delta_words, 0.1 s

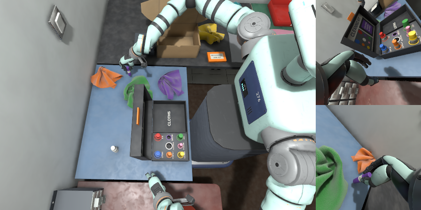R -147 777 536, 0 100 1, -100 0 0, 9, tips 13 28 104, 18 48 105, 3 49 105. L 7 739 -26, -1 100 0, 58 1 -82, 40, tips 13 -13 105, 18 -66 106, 3 -66 105. Base. Camera 870, 2 92 39, 100 -2 0

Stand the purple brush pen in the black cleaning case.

R right 15 up 25 near 3 ccw 1 close 9t501502499i500498499m501500500 L right 0 open 1t500500500i500500500m500500500
